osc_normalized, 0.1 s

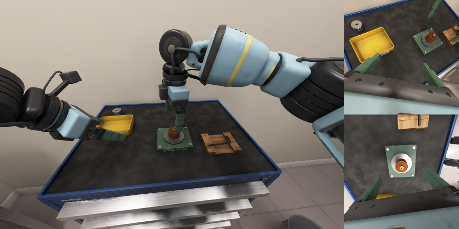R 523 -46 113, 0 4 -100, -99 -17 0, 110. L 480 151 118, 49 -41 -77, -65 -76 0, 110. Base. Head -6 35. Camera 208 -9 349, 81 -9 -58, -11 -99 0

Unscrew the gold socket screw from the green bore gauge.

[0.011, -0.003, -0.003, -0.015, -0.002, -0.046, -1.00, 0.000, 0.000, 0.000, 0.000, 0.000, 0.000, -1.00, 0.000, 0.000, 0.000, 0.000, 0.000]
